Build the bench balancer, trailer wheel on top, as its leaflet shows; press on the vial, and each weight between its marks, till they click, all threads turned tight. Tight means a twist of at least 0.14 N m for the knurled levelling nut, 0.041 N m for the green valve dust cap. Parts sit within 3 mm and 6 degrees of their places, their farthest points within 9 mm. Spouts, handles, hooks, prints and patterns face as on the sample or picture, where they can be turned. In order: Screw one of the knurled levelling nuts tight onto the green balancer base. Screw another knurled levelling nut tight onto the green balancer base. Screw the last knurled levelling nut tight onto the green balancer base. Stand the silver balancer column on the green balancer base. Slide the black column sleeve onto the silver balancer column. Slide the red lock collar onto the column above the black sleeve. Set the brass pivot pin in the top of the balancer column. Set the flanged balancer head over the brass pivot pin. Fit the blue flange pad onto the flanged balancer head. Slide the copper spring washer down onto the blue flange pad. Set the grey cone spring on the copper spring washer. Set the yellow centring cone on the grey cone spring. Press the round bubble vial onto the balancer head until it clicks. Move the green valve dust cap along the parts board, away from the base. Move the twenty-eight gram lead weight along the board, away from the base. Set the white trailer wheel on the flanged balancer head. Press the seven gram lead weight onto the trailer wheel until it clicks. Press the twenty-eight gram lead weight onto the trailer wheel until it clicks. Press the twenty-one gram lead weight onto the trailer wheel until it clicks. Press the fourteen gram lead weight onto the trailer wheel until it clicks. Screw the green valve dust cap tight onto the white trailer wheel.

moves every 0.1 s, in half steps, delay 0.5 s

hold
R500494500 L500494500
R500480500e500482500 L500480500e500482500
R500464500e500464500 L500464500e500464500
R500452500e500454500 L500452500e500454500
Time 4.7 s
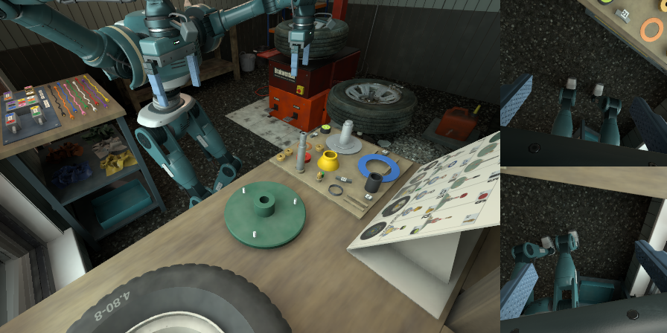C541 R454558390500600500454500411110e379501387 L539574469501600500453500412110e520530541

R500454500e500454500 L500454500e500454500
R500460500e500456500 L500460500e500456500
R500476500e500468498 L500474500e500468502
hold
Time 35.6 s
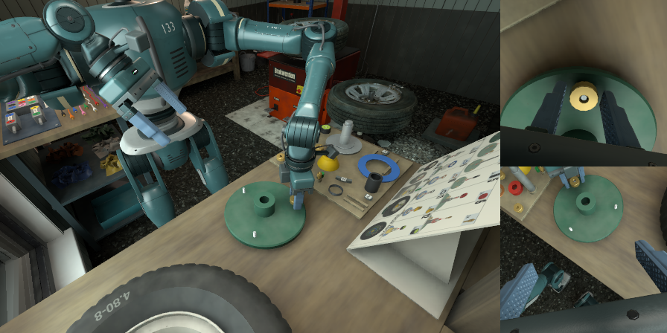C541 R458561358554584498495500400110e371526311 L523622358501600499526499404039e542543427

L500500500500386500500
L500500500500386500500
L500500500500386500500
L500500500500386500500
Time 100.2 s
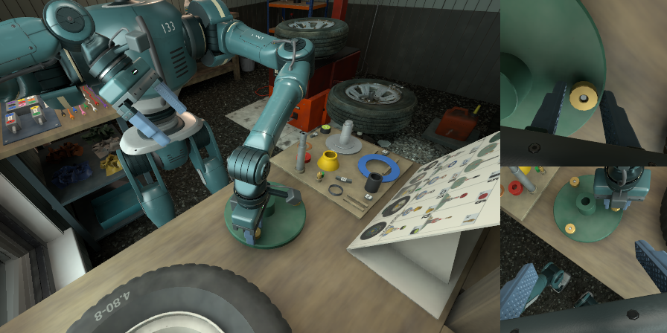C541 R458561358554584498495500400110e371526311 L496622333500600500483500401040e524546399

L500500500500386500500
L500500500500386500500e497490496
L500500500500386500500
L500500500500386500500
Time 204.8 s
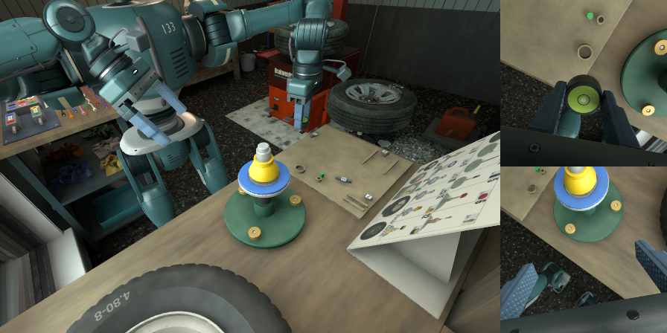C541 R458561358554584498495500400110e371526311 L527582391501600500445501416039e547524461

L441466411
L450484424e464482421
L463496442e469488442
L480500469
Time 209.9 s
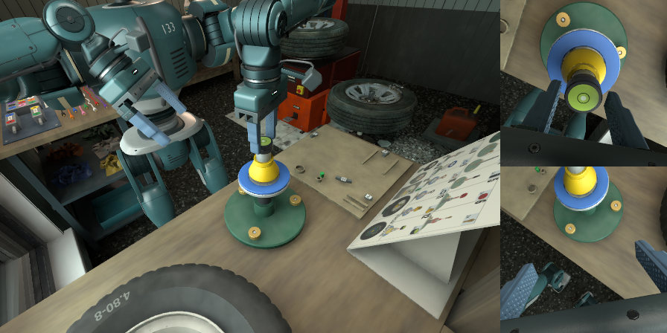C541 R458561358554584498495500400110e371526311 L502570354501600500445500416050e536515421

L500502500500500500460
L500500500500500500460
L500500500500500500462e498492502
hold
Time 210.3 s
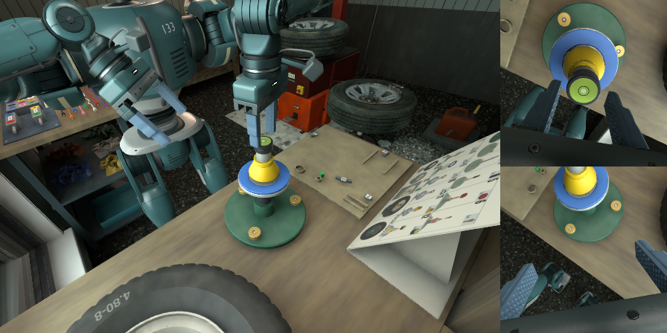C541 R458561358554584498495500400110e371526311 L502567354501600500445500416050e535513421

hold
hold
hold
L500502500
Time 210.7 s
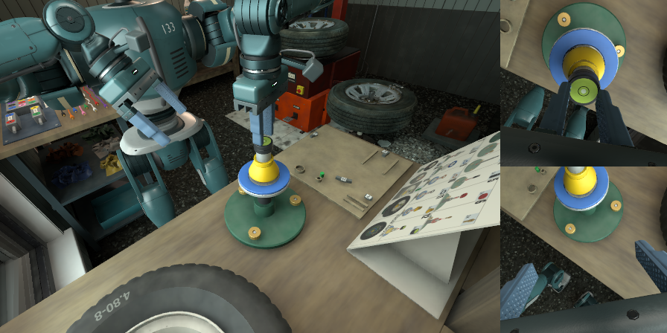C541 R458561358554584498495500400110e371526311 L502567354501600500445500416025e535513421

L500508500
L500518500
L500522500
L500522500
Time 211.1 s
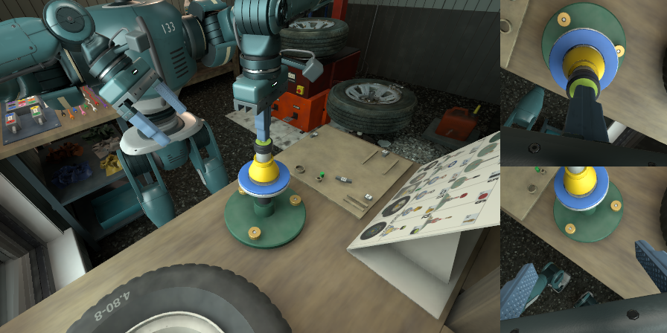C541 R458561358554584498495500400110e371526311 L502567354500600500445500416000e535512422

L500532500
L502542500
L502550502
L502556502
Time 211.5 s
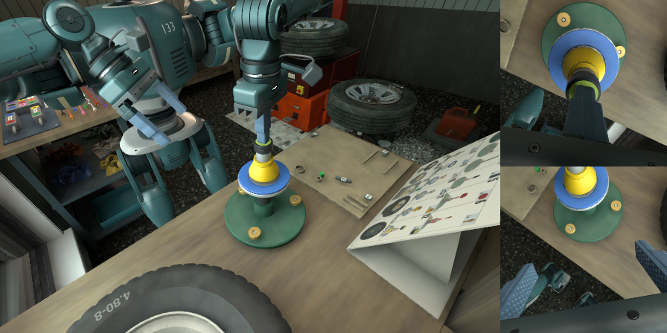C541 R458561358554584498495500400110e371526311 L502569354501600500445500416000e535513421

L502558502
L504556501
L505504495500500500510
R505502495 L505504495500500500505
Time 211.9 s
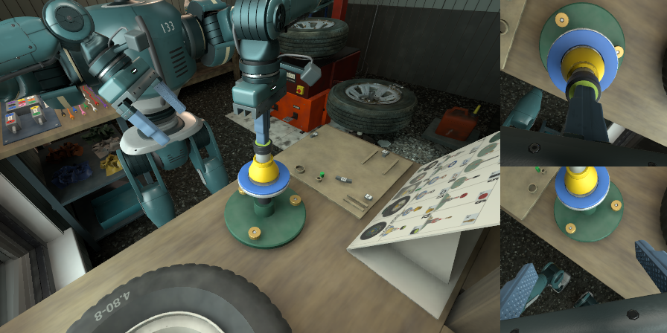C541 R457561358554584498495500400110e371526311 L502569354501600498445499416000e535513421

hold
hold
hold
hold
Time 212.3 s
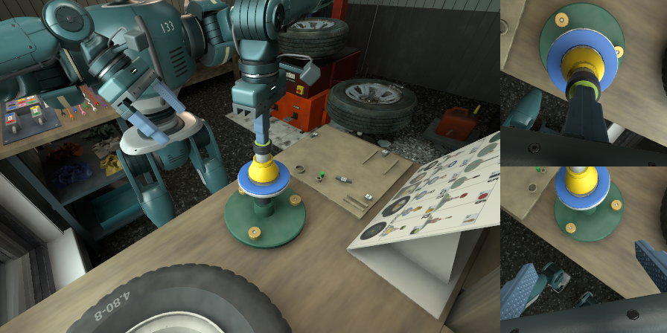C541 R457561358554584498495500400110e371527311 L502569354501600499445500416002e535513421

L498498502502500502530
L497492507
L497490505
L500492502500500500538
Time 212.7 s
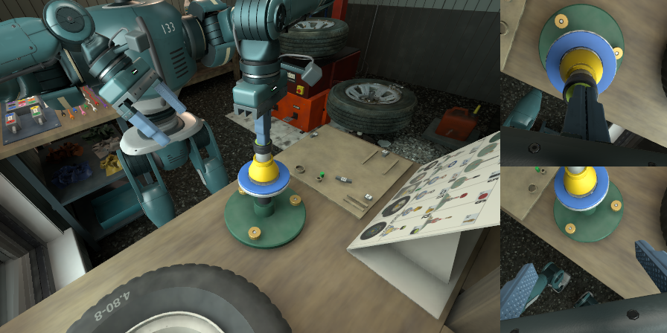C541 R458561358554584498495500400110e371526311 L503569353501600498445499416000e535514421

L500498500
hold
hold
hold
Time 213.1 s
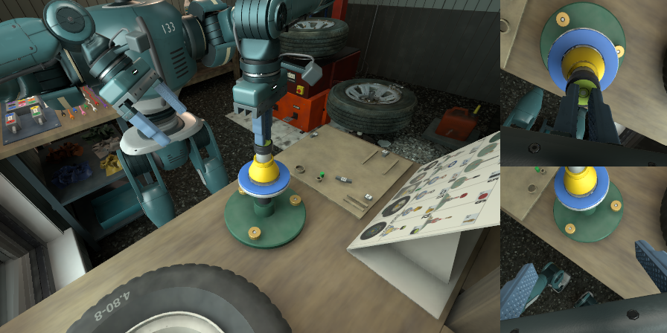C541 R458561358554584498495500400110e371526311 L502568354500600499445500416017e535513421

hold
L500502500
L500510500
L500520500
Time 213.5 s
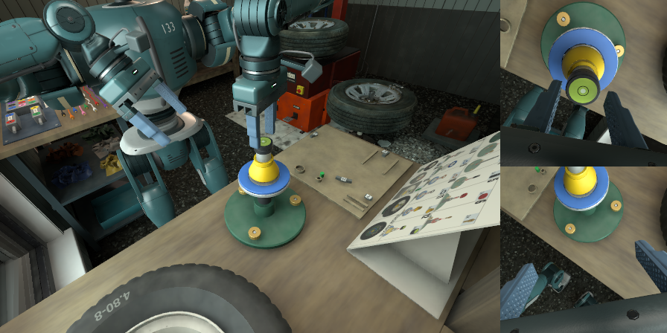C541 R458561358554584498495500400110e371526311 L502568354500600499446500416051e535513421

L500526500
L500524500
L500516500
hold
hold
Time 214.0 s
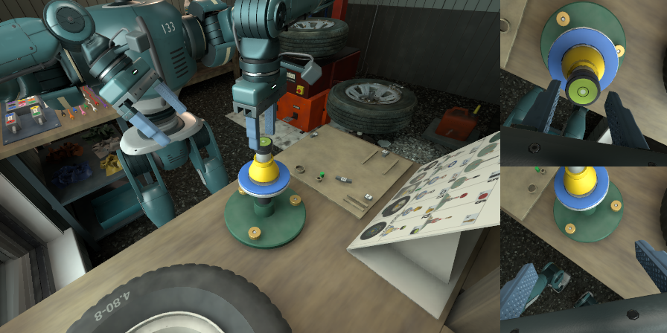C541 R458561358554584498495500400110e371526311 L502569354500600500445500416051e535513421

L500500500500500500480
hold
hold
hold
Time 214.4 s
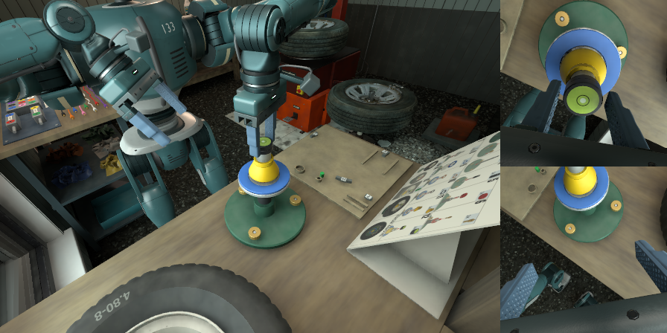C541 R458561358554584498495500400110e371526311 L502573354500600500445500416051e536515421

hold
hold
hold
hold
hold
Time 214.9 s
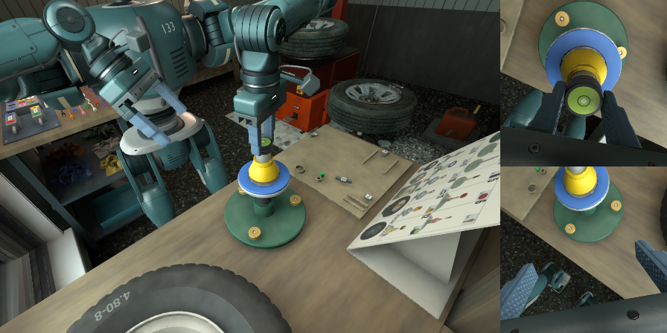C541 R458561358554584498495500400110e371526311 L502573354500600500445500416039e536515421

hold
hold
hold
hold
L500500500500500500515
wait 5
L502500500
L502500500500500500476
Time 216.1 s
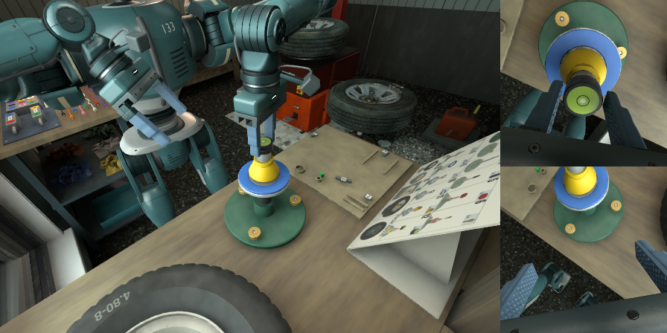C541 R458561358554584498495500400110e371526311 L502573354500600500445500416054e536515421

hold
hold
hold
hold
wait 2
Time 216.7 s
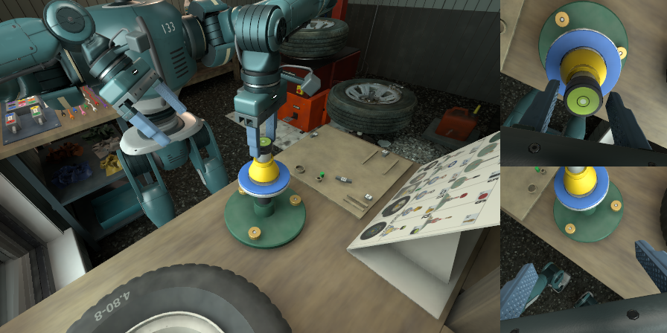C541 R458561358554584498495500400110e371526311 L502573354500600500445500416044e536515421

hold
hold
hold
L500496500
L500494500
hold
hold
L500494500500500500515
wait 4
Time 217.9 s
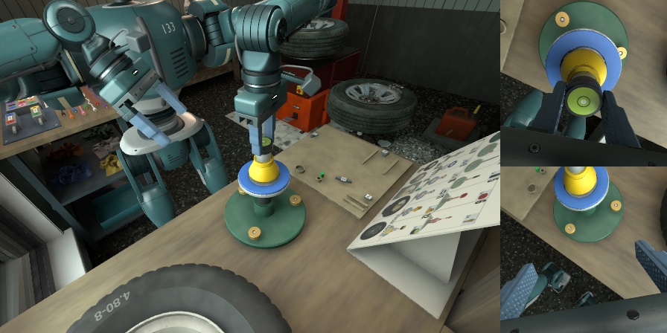C541 R458561358554584498495500400110e371526311 L502573354500600500445500416039e536515421

hold
hold
hold
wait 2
L503476504500498500500
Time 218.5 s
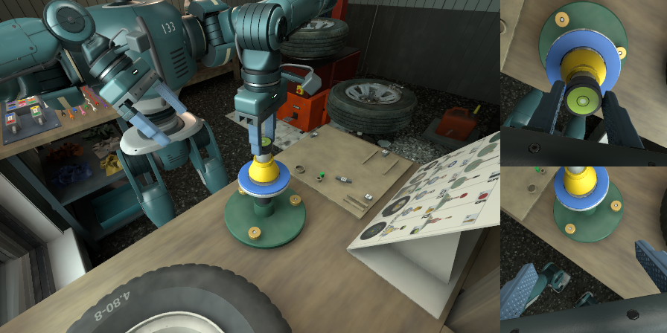C541 R458561358554584498495500400110e371526311 L502572354500600499445500416052e536515421

L510456508500492500474
L537458526500468500500
L565484547500446500500e524488565
L577524557500438500500
L575558556500438500500
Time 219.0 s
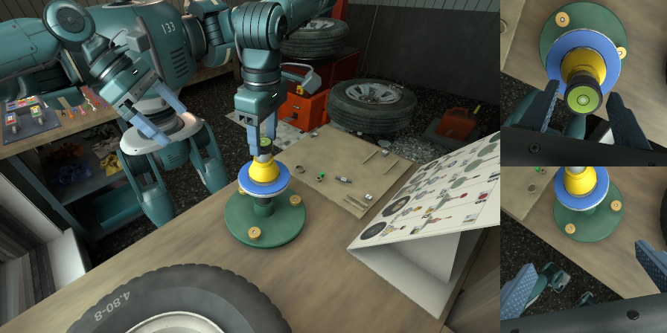C541 R458561358554584498495500400110e371526311 L502572354500600500445500416054e536515421

L568580551502442500500
L563588546502448500500
L561590544500450500500
L561592544500450500500e517538548
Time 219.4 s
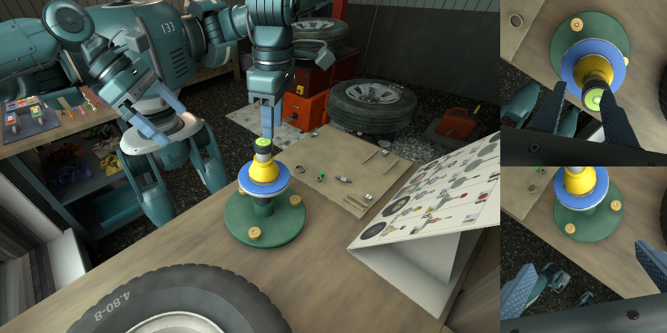C541 R458561358554584498495500400110e371526311 L512566361500600499469500405030e540513433

L561590544500450500500e512532543
L561590544500450500500
L561590544500450500500
L559588544500452500500
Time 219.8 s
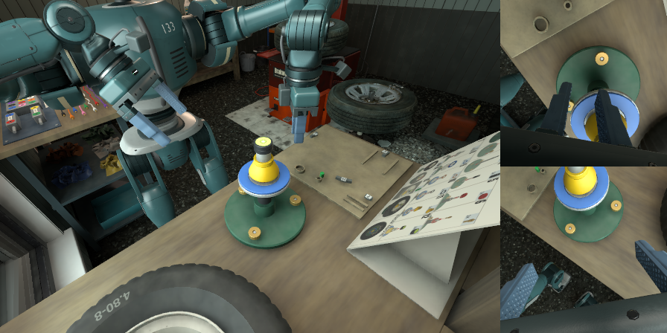C541 R458561358554584498495500400110e371526311 L526582371500600500510500400028e545521444

L549572536500460498500
L537554528500470498500
L519528513500484500500
L507510505
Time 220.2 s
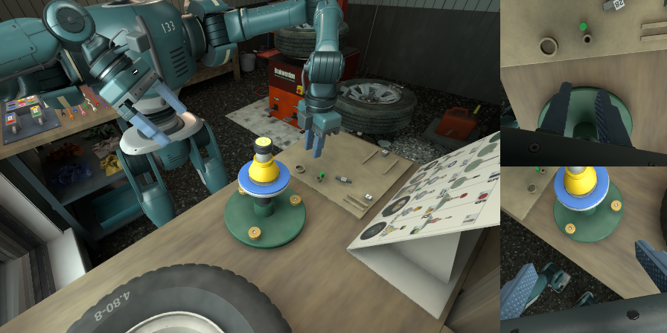C541 R458561358554584498495500400110e371526311 L538601380500600500545500411028e548529453

hold
hold
hold
hold
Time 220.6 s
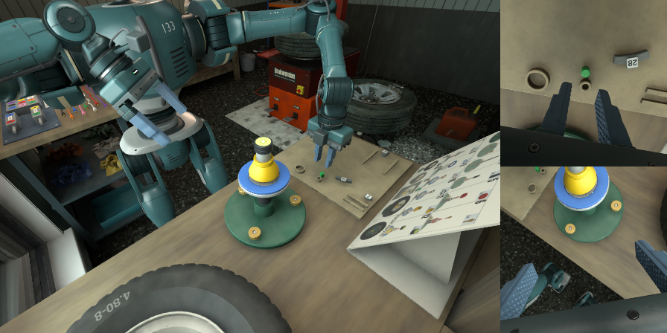C541 R458561358554584498495500400110e371526311 L548615387500600500566500425028e548534457

hold
L498498500
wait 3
L500518500
L502536498
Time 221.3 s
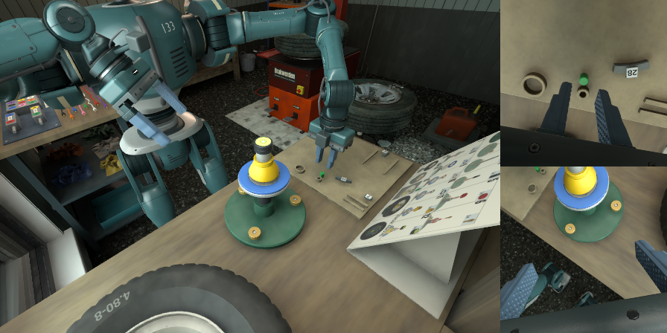C541 R458561358554584498495500400110e371526311 L548615387500600500567500426028e548534457

L502542500
L502538500500500498500
L500530500
L498524500
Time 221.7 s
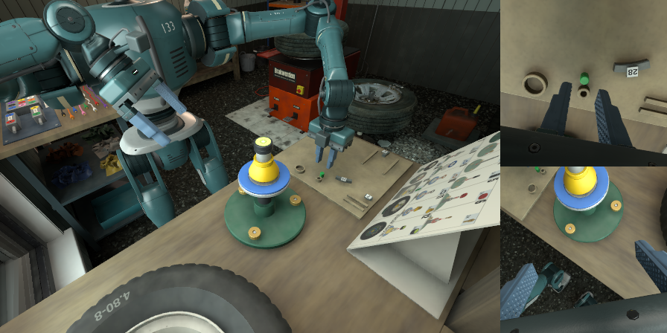C541 R458561358554584498495500400110e371526311 L548615387500600500567500426028e548534457

L500514500e499498494
L500506500
hold
hold
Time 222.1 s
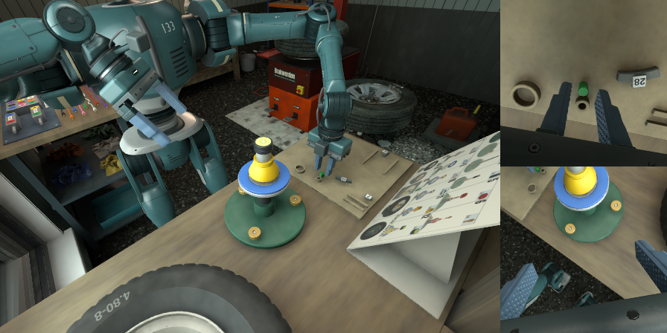C541 R458561358554584498495500400110e371526311 L548624386500600500567500426028e548537454

L500500500500500500481
hold
hold
hold
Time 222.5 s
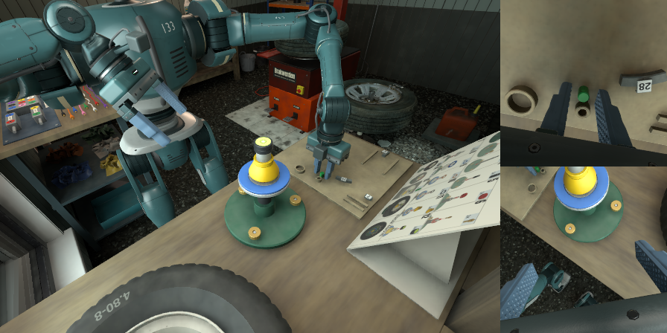C541 R458561358554584498495500400110e371526311 L548626386501600500567499426028e548537453

hold
hold
hold
hold
